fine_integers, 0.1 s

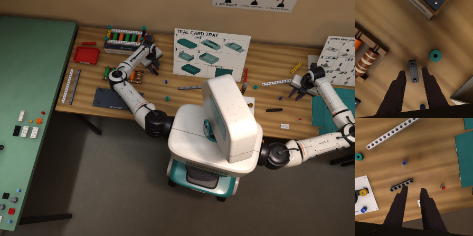R 470 -360 179, 0 0 -100, -24 -97 0, 26. L 495 451 40, 0 0 -100, 84 -54 0, 34. Base. Camera -209 29 1524, 28 12 -95, 28 -96 -4
47001,-35968,17898,31175,-3781,9,2603,49548,45115,3994,27601,14985,-18,3373,0,0,0

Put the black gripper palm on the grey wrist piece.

47010,-35941,17905,31175,-3778,8,2603,49410,45132,2079,27592,15052,42,3373,-8,-4,0
